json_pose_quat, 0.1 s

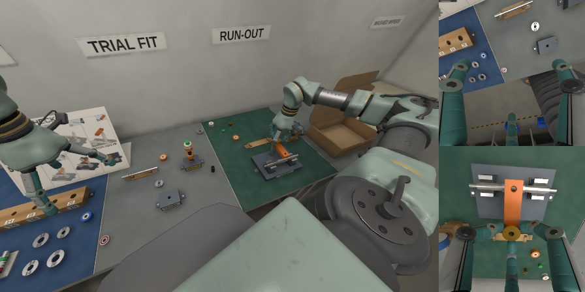R 349 -543 133, 0 0 -100, 63 78 0, 33, tips 0 -25 145, 22 12 145, -21 12 146. L 456 151 292, 0 0 -100, 0 -100 0, 142, tips 0 82 147, 71 -41 147, -71 -41 147. Base. Camera 91 -46 615, 57 -38 -73, -55 -83 0
{"right": {"position": [0.349, -0.543, 0.133], "rotation": [0.001, 0.335, 0.942, 0.001], "gripper": 0.033, "thumb": [0.000, -0.025, 0.145], "index": [0.022, 0.012, 0.145], "middle": [-0.021, 0.012, 0.146]}, "left": {"position": [0.456, 0.151, 0.292], "rotation": [0.002, -1.000, -0.001, -0.002], "gripper": 0.142, "thumb": [0.000, 0.082, 0.147], "index": [0.071, -0.041, 0.147], "middle": [-0.071, -0.041, 0.147]}, "base": [0.000, 0.000, 0.000]}

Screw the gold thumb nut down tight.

{"right": {"position": [0.349, -0.543, 0.134], "rotation": [0.000, 0.054, 0.999, 0.002], "gripper": 0.034, "thumb": [0.000, -0.025, 0.146]}, "left": {"rotation": [0.002, -1.000, -0.001, -0.001]}}
